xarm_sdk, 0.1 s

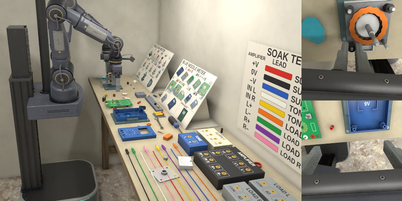R 321 -300 169, 0 0 -100, 0 -100 0, 110. L 365 247 116, 0 0 -100, -14 -99 0, 12. Base. Camera 34 -1836 646, 28 90 -34, 96 -29 3
right.set_servo_cartesian([320.9, -299.6, 168.5, -180.0, 0.1, -0.1])
right.set_gripper_position(850)
left.set_servo_cartesian([365.1, 246.6, 116.0, -179.8, 0.1, -7.9])
left.set_gripper_position(90)
base.move(0.0, 0.0, 0.0)

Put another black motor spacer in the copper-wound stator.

right.set_servo_cartesian([321.2, -299.6, 168.4, -180.0, 0.1, -0.1])
left.set_servo_cartesian([365.2, 246.8, 104.4, -179.8, 0.1, -7.8])
left.set_gripper_position(2)
base.move(0.1, 0.0, 0.0)
